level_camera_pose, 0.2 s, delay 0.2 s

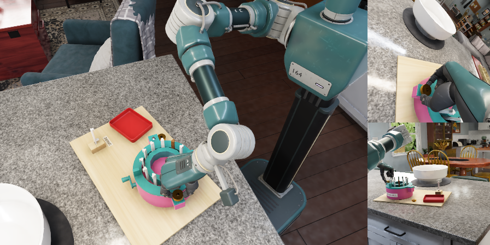R -18 613 308, -2 100 6, -100 -2 -9, 10, tips 16 29 124, 15 65 125, 7 43 71, -10 40 63, -21 40 56. Base. Camera 721, 0 75 66, 100 1 0
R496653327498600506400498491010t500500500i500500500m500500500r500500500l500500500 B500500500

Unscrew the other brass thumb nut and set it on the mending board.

R495653327498600506442504419000t500511497i502489497m500500495r500500496l500501497
